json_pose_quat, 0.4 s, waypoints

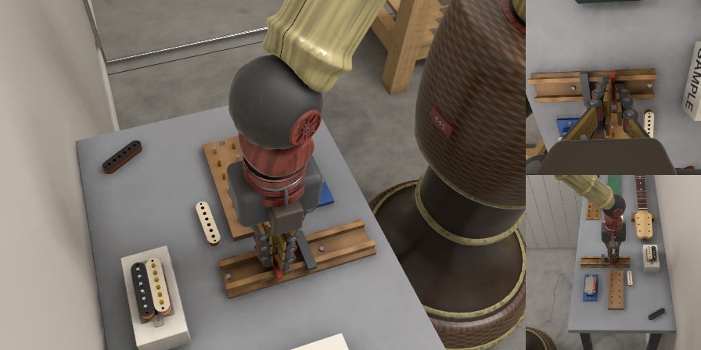R 610 168 37, -1 0 -100, 100 -9 -1, 5. Camera 751 464 644, -24 -55 -80, -92 40 0
{"arm": {"position": [0.610, 0.168, 0.037], "rotation": [0.001, -0.739, -0.674, 0.004], "gripper": 0.005}}

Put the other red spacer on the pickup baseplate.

{"arm": {"position": [0.601, 0.159, 0.062], "gripper": 0.000}}
